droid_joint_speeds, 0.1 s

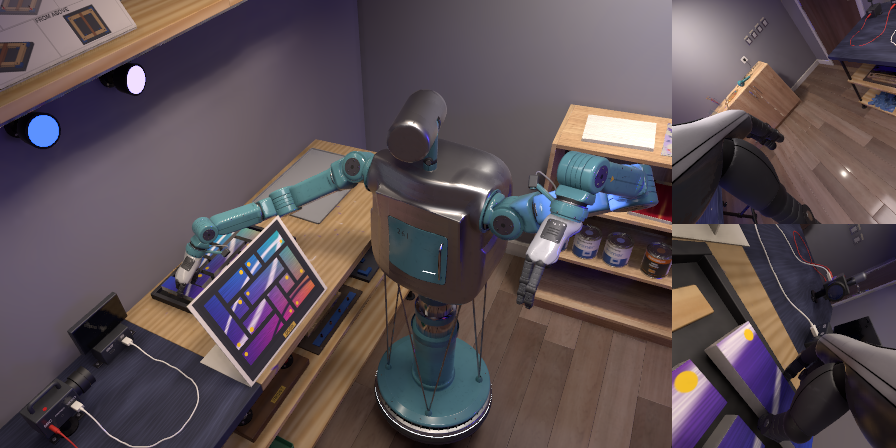R joints 38 52 -7 60 52 -55 -37, 551 -623 46, 5 -34 -94, 98 18 -1, 28, tips 15 17 124, 16 77 125, 6 45 63. L joints 18 123 26 93 119 -85 17, 386 416 511, 0 0 -100, -100 0 0, 96, tips 15 12 123, 21 -106 124, 4 -106 125. Torso joints 314. Base. Camera 1155 610 1271, -58 -52 -63, -61 79 -9

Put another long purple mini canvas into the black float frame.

[0.04, -0.03, -0.02, -0.11, 0.02, 0.01, -0.07, 0.86, 0.000, 0.000, 0.000, 0.000, 0.000, 0.000, 0.000, 0.000, 0.000, 0.00, 0.00, 0.00, 0.00, 0.00, 0.00, 0.00, 0.00, 0.000, 0.000, 0.000, 0.000, 0.000, 0.000, 0.000, 0.000, 0.000, 0.000, 0.000, 0.000, 0.00]
